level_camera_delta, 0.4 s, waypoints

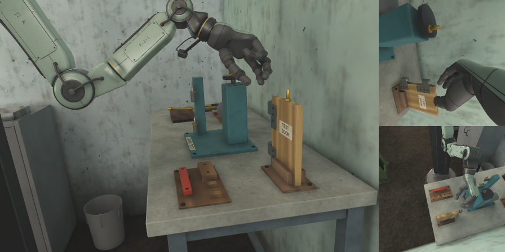R 161 93 731, 33 73 -59, 87 -1 49, 33, tips 19 30 149, 31 82 150, 8 82 150, -13 49 79. Camera 339, -2 27 96, 100 8 0

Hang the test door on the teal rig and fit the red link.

R555501443501544501501t500500500i500500500m500500500r500500500
